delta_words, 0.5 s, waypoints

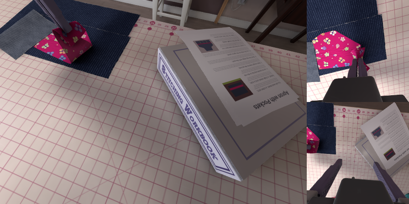R 22 32 194, 0 100 0, 95 0 -32, 80. L -210 189 266, 5 100 -3, 89 -6 -45, 2. Camera 1160, 0 93 36, 100 0 0

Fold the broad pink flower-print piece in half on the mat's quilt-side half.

R right 0 L left 71 down 30 away 34 tipnear 1 tipright 2 close 2
